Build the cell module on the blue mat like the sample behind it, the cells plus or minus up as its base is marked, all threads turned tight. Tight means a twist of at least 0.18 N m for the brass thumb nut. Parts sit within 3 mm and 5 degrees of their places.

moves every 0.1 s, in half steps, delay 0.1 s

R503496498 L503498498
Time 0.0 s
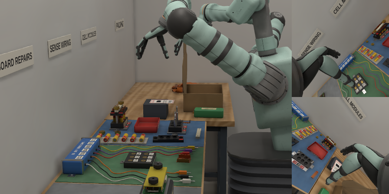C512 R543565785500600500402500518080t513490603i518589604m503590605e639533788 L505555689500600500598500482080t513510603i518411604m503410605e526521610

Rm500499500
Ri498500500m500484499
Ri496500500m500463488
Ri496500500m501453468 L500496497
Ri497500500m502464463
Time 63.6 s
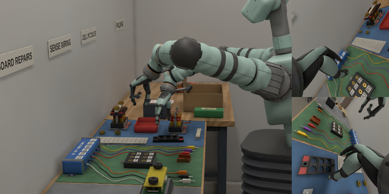C512 R514627729500600500449500414046t513499604i513579605m505536562e584573790 L492596680500600500593500462016t512481604i513441605m505464562e529542598

R506520498500440500500
R508518497500444500500
R508514497501454502500
R506508498501466502500
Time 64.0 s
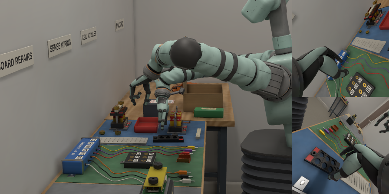C512 R514631728500600499485499401046t513499604i513579605m505536562e580579785 L492596680500600500593500462016t512481604i513441605m505464562e529542598

R504502499500482500500
hold
hold
R512512496
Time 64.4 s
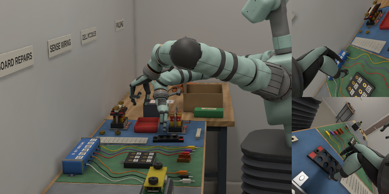C512 R515632728500600499497499400046t513499604i513579605m505536562e578581782 L492596680500600500593500462016t512481604i513441605m505464562e529542598

R520526493503502500500
R519536496
R515538496t500504500i500497500e503518498
R509534496t500504501
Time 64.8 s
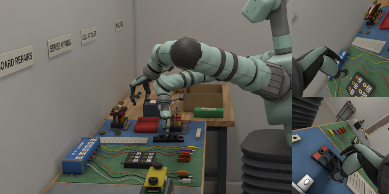C512 R518639727500600501496501400046t513499604i513579605m505536562e580584783 L492596680500600500593500462016t512481604i513441605m505464562e529542598

R506524498t500509501i500491501m500500498
R504510499t500504500i500496500m500500501
R503500500i500496500m500500501
Rt500501499
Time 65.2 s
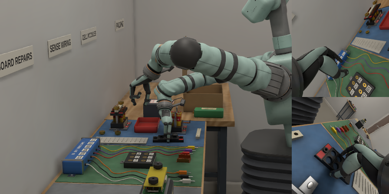C512 R518644726500600500496500400037t513506605i513574606m505536562e580587783 L492596680500600500593500462016t512481604i513441605m505464562e529542598

Rt500502500i500496500
Rt500504500i500495500
Rt500500501i499500500
Rt500507500i500493500m500500499
Rt501514499i501486499m500500497
Rt501519498i501481499
R503494500t501517498m500500497
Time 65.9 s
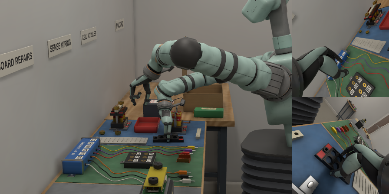C512 R518644727500600500496500400033t513508605i513572605m505536561e580587783 L492596680500600500593500462016t512481604i513441605m505464562e529542598

R504474502500504500500t501518497i502481498m500500497
R504450505500510500500
R506438515500526500500m500500497
R509434526500544500500
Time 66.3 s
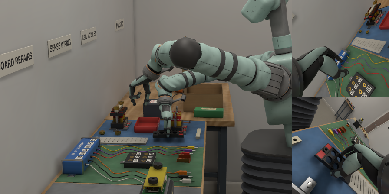C512 R519637728500600501489501401033t513508604i513571606m505537558e581584785 L492597680500600500593500462016t512481604i513441605m505464562e529542598

R511434532500554500500
R512434533500558500500t501519498m500500498e538436541
R512440536500558500500
R511446539500560500500
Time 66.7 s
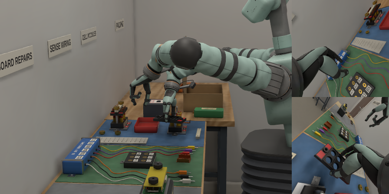C512 R521623735500600501450501413033t513508604i514571606m505537555e589571795 L492596680500600500593500462016t512481604i513441605m505464562e529542598

R514452542500560500500m500501498
R516460548500558500500
R517474557500560500500
R518484561500560500500
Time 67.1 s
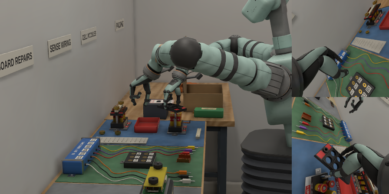C512 R524614745500600501417501444033t513508604i514571606m505538553e599559801 L492596680500600500593500462016t512481604i513441605m505464562e529542598

R521490564500560500500
R521496564500560500500
R518504554500554500500
R513512540500548500500
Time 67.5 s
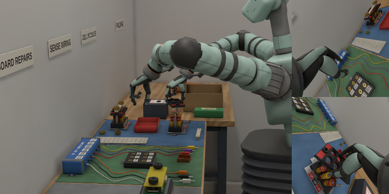C512 R528613759500600501401500487033t513508604i514571606m505538553e609554805 L492596680500600500593500462016t512481604i513441605m505464562e529542598

R508518524500538500500
R503520508500528500500
R501512502500516500500
hold
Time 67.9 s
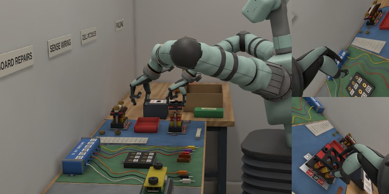C512 R529618764500600500401500513033t513508604i514571606m505538553e609555806 L492597680500600500593500462016t512481604i513441605m505464562e529542598

hold
hold
R503500498
R504504495501502502500
R502506496
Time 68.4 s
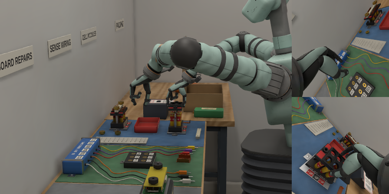C512 R529618764500600500401500514033t513508604i514571606m505538553e609555806 L492596680500600500593500462016t512481604i513441605m505464562e529542598

R503508498
R503508498501500502500
R502506499
R503506500
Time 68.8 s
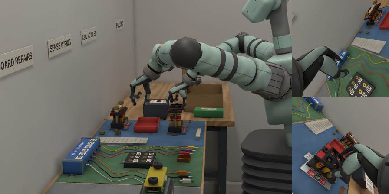C512 R529621763499600501401498514033t513508604i514571606m505538553e609556805 L492596680500600500593500462016t512481604i513441605m505464562e529542598

R503508500
R502508499t502519498i500482498
R502508499
R502508499
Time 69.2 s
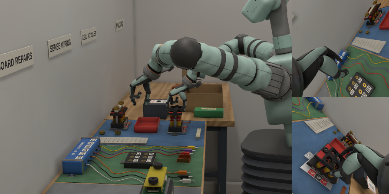C512 R529623763499600501401498514033t513508605i513571606m505538553e608558806 L492596680500600500593500462016t512481604i513441605m505464562e529542598

R502508499
R504506499
R504506499
R502508499
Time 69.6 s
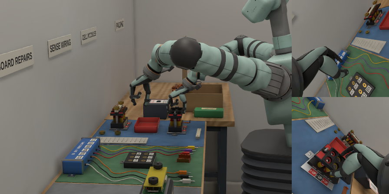C512 R529625763499600501401498514033t513509605i512571605m505538553e608559806 L492596680500600500593500462016t512481604i513441605m505464562e529542598

R502508499
R503506500
hold
hold
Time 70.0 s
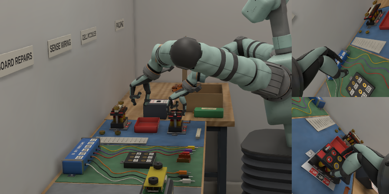C512 R529627763499600501401498514033t513509605i512571605m505538553e608561806 L492596680500600500593500462016t512481604i513441605m505464562e529542598

Rt501514499i501486499
R501498502499502498500t500505500i500495500
Rt500499500i500501500
Rt500499500i500501500
R502498499t500498500i500502500
